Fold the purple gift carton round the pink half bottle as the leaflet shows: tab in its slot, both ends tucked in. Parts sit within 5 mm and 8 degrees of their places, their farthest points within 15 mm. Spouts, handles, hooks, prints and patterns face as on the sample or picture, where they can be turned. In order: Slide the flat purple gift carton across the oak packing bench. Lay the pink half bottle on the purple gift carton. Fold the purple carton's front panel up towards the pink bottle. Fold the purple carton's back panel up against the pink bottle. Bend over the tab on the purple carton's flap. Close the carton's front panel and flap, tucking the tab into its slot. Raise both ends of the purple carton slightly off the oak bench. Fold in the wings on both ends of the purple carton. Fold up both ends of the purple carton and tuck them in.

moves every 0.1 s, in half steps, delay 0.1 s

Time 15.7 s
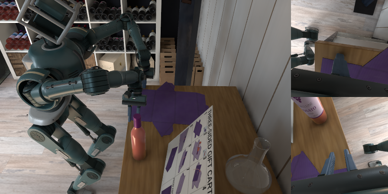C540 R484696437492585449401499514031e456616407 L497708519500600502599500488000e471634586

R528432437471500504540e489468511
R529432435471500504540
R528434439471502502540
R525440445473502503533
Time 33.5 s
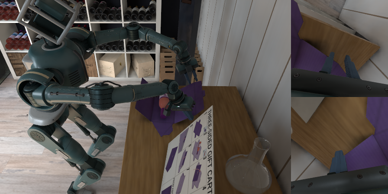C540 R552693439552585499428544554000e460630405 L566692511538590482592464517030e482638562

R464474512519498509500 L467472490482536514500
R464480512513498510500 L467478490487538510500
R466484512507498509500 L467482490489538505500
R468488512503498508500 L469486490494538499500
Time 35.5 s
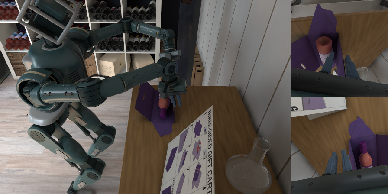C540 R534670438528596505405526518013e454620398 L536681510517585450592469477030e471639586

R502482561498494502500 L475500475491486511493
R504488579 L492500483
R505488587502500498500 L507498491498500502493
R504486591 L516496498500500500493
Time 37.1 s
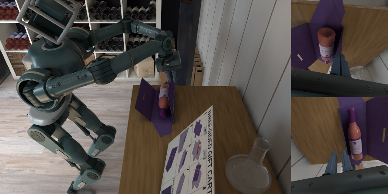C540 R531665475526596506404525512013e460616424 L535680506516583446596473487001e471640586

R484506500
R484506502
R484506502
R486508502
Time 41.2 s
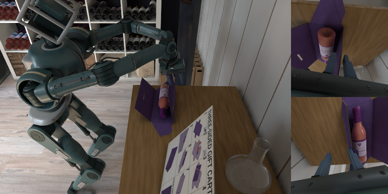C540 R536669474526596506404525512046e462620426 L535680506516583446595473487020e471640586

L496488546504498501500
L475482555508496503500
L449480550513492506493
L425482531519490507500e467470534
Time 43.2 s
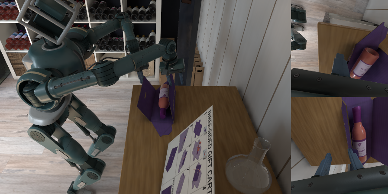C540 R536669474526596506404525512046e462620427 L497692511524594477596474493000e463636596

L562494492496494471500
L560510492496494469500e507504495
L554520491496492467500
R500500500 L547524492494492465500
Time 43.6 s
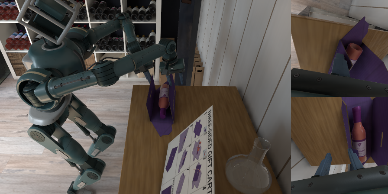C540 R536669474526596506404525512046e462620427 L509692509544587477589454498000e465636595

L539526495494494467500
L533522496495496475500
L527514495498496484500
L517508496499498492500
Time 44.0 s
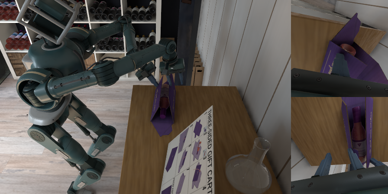C540 R536669474526596506404525512046e462620427 L517696508562575476577437503000e466641593

hold
L502500500
hold
R498500502
R482506502500502500500
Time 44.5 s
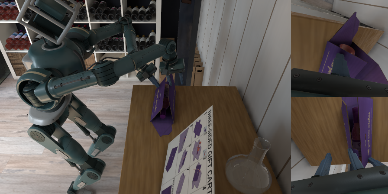C540 R536669474526596506404525512046e462620427 L518697508564573476576435504000e467642593

R465514504
R457518505500504500500
R459518507500504502500
R463522505499502510500
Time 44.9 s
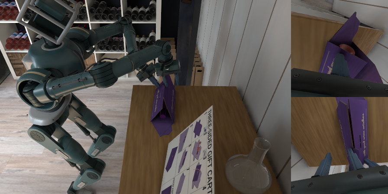C540 R530671475526596505404525514046e461618421 L518697508564573476576435504000e467642593

R469524504497500520500
R475532503494498529500
R481536504494498533500
R485542504494500528500
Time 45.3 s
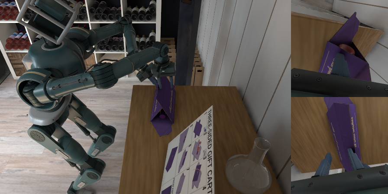C540 R524676476514599503402514514045e462620423 L518697508564573476576435504000e467642593

R490542503496500518500
R496540501
R500536502
R502530500
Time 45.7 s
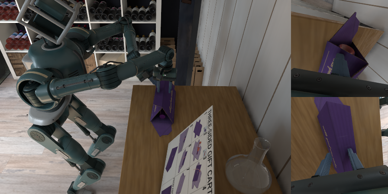C540 R522683476500600500401500513045e464626429 L518697508564573476576435504000e467642593

R506524501500500500500
R508520499
R510518499
R512516498
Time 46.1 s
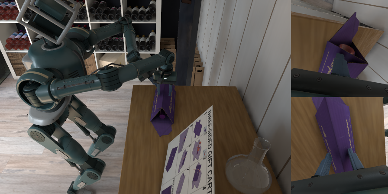C540 R522687476499600500401499513046e464629430 L518697508564573476576435504000e467642593

R516518498
L502502498500500500500
hold
L502502500
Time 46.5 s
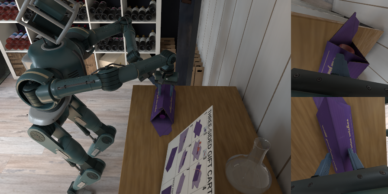C540 R524688476499600501401499513046e465630431 L518697508564573476576435504000e467642593

hold
R506502499 L499500504
R504480499 L495492522
R501454492 L491484541502500502500
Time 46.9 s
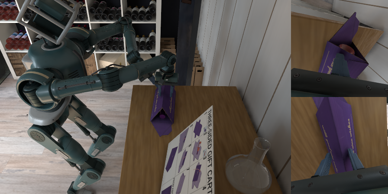C540 R524689476499600500401499513046e465630431 L518697508564573476576435504000e467642593

R490444466 L497484556507502511500
R484456433500500500460e484460433 L508492562511504522500
R484478405500500500460 L519500557515504528500
R483494397500500500460 L524506551516504530500e498478500
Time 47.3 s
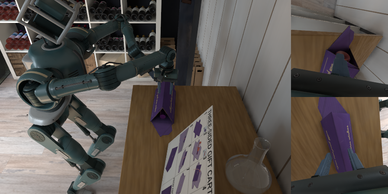C540 R522680469500600500401500513044e463624423 L518694519558579479581441500000e460640600

R483502395500500500465 L524508545518504531500e509478489
R483504395 L525508544517506528500e514484484
R483510395 L523512539517508528500
R485520399498496502500 L524514535517510528500
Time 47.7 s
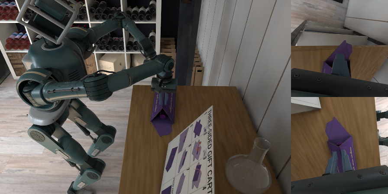C540 R518679444500600500401500513004e455621400 L523696530536593488592463490000e462635598

R487548414498490502500 L526516532517512528500
R487572428498486502500 L528516530515512526500
R490584436496482501500 L527520528515514526500
R491586444496482501500 L525524523515516526500
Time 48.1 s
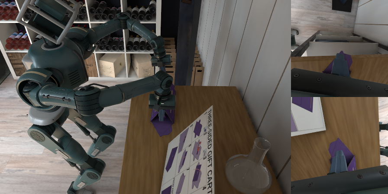C540 R515688428500600499400500507000e452625390 L528699536518598496596482480000e467635592

R493580459496486501500 L522532519511514522500
R495570475498490500500 L517540512508510515500
R499550490 L507536507505504507500
R500534498 L502528502
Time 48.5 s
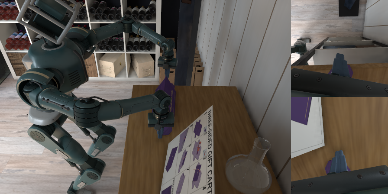C540 R514705419499600497400499497000e451633386 L532705540501600503595500470000e473638584

R500516502 L500514500
R500510502 L500506500500500500500
R500510502500500502500
hold
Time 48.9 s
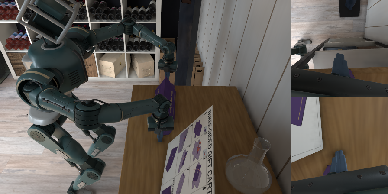C540 R514709419500600497400500496000e451635385 L532709540501600504595501470000e474639583

L500500498
R501508510 L497500490
R502506518 L492502481500502500500
R503504525e510496515 L493502479
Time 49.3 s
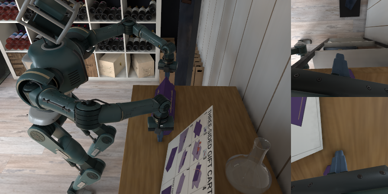C540 R514708419499600496400499496000e451635386 L532709540501600504595501470000e474639583

R503504525e510494515 L498502486
R502504516 L501500492
hold
R501498510 L501494494
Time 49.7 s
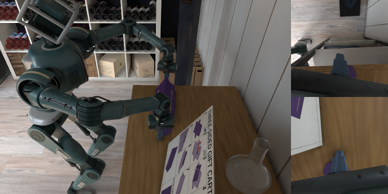C540 R514708421499600496400499496000e452634388 L531709537501600504595501469000e474639582

R501492510 L501488494
R501480510 L499478492
R502468512 L499470490
R503456521 L498458484
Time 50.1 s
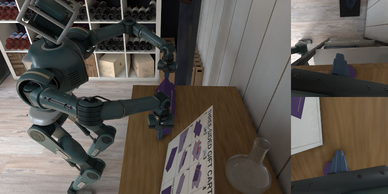C540 R514707421499600495400499496000e452633388 L531707537500600505595501469000e474638582

R504448529 L497450475
R505446537 L494450467
R505454541 L494456465e504476484
R501474520 L498474486e501482492
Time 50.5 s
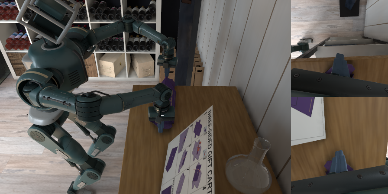C540 R515697424499600495400499497000e452629390 L531697534501600505595501469000e474634581

R499490492 L503494508
R503506480502506498500 L508508517498494500500
R507518489501510496540 L509518509498488498540
R511528493501514496540 L511528506499486496540
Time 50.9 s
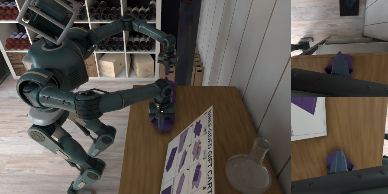C540 R515694425500600497400500497000e452628389 L531694533501600504595501470000e474632580

R511528495501514496540 L511530506501486496540
R509528495499514496540 L512528504501486496540
R508528497499512496540 L510526497499486496540
R509526507500510498540 L505526491498490498540
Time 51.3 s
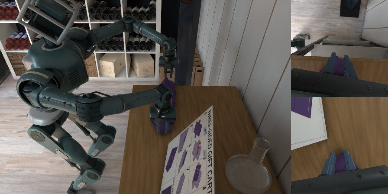C540 R517700424502600496400502508028e453630389 L533700534503600504598498480026e475635580

R506524517500506498534 L500524482500496498536
R505522523 L499520476
R503518523 L497516477500500500500
R502510514 L498510486
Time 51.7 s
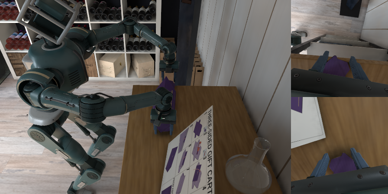C540 R519706427503600496401504512069e455633392 L534706530504600504599496484067e476637577

hold
hold
hold
R500502498500500500497 L500502502500500500497
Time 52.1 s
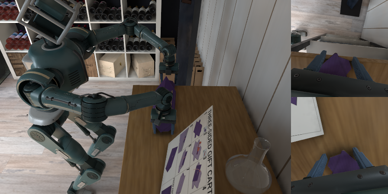C540 R519707428503600496401504512071e455634393 L534706529504600504599496485071e477638577

R501504496 L500504502500500498496
L500504502500500498497
R500502498500500500497
L500500500500500500497
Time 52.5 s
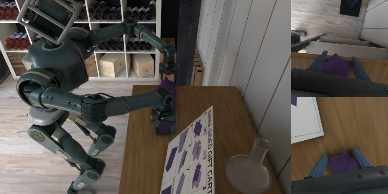C540 R519707428503600496401504512068e455634392 L534707529505600504599495485065e476638577

R500500500500500500497
L500500500500500500497
R498500500500500500497
L500500500500500500497
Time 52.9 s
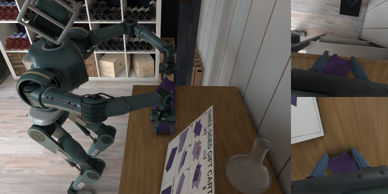C540 R519707428503600496401504512062e455634392 L534707530505600504599495485060e476638577

R500500500500500500497
hold
R500498500501498496500 L500500500500500498500
R502496500498496486500 L500496500498504488500
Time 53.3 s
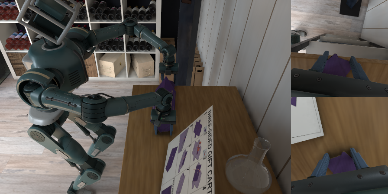C540 R519707428503600496401504512058e455634392 L534707529505600503599495485059e476638577

R502492502495492475500e482474480 L500494498497508475500
R501490504494488471500 L501492496498512469500
R499492504493486473497 L499492496498514471500
R499494506495484477500 L497494494499516476497
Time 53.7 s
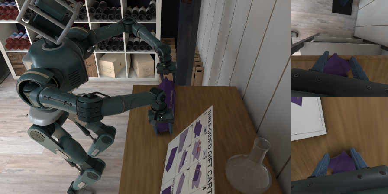C540 R519706428521597493403522505057e451629387 L534706529523597502595478479057e472636584

R499494506495482479500 L497494494499516478500
R497496506492482481497 L495496493501516480500
R497498506492484483500 L495498495502516482497
R497500506492484487497 L495500495504518484500
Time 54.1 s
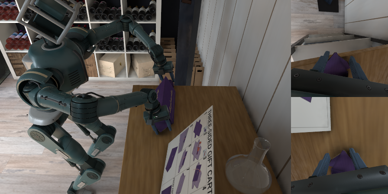C540 R519705429536593492407535494054e449627385 L534704528537593499588464470055e470636588

R497500506491482489500 L495500495506518487497
R495500505489480491497 L495502495507520489500
R495500505487478492500 L495502495509522489497e495496505
R498500504487478492497 L494502497511522491500
